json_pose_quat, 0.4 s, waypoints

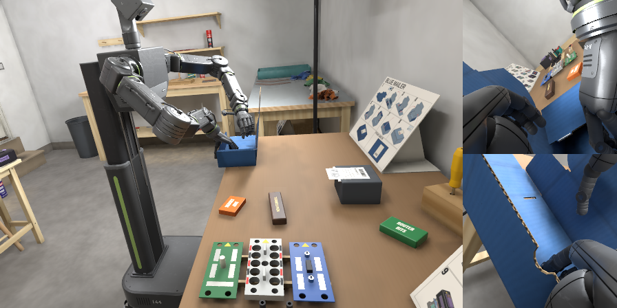R 379 -28 878, -10 -4 -99, 90 42 -11, 68, tips 13 1 106, 17 78 107, 3 85 104, -11 78 102, -23 79 90. L 468 8 954, 12 -43 -89, -25 86 -45, 43, tips 13 -12 105, 18 -67 105, 3 -67 105, -10 -68 102, -23 -69 92. Base. Camera 619 -1187 1360, -16 91 -38, 99 14 -10
{"right": {"position": [0.379, -0.028, 0.878], "rotation": [0.030, -0.537, -0.842, 0.045], "gripper": 0.068, "thumb": [0.013, 0.001, 0.106], "index": [0.017, 0.078, 0.107], "middle": [0.003, 0.085, 0.104], "ring": [-0.011, 0.078, 0.102], "little": [-0.023, 0.079, 0.090]}, "left": {"position": [0.468, 0.008, 0.954], "rotation": [0.031, -0.135, 0.963, -0.229], "gripper": 0.043, "thumb": [0.013, -0.012, 0.105], "index": [0.018, -0.067, 0.105], "middle": [0.003, -0.067, 0.105], "ring": [-0.010, -0.068, 0.102], "little": [-0.023, -0.069, 0.092]}, "base": [0.000, 0.000, 0.000]}

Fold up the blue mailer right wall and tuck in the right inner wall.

{"right": {"position": [0.377, -0.031, 0.868], "rotation": [0.043, -0.537, -0.840, 0.064], "gripper": 0.065, "index": [0.018, 0.079, 0.106], "middle": [0.003, 0.081, 0.106], "ring": [-0.011, 0.079, 0.102]}, "left": {"position": [0.473, -0.037, 0.929], "rotation": [0.033, -0.136, 0.963, -0.231], "index": [0.017, -0.067, 0.105], "middle": [0.003, -0.068, 0.105]}}
